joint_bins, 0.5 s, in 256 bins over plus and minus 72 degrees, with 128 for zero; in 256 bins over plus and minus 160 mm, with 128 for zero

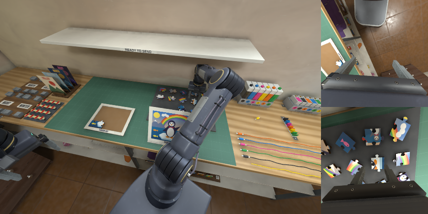R joints 97 35 42 68 -34 67 -166, 200 -717 61, 0 0 -100, -94 -34 0, 56. L joints -25 23 3 89 -19 79 33, 437 88 240, 0 0 -100, 0 100 0, 110. Torso joints 483. Base. Head -53 49. Camera 18 -65 674, 40 -53 -75, -80 -60 0

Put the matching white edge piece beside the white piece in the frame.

129 128 128 127 129 128 126 131 128 128 128 128 128 128 128 255 128 128 128 128 128 128
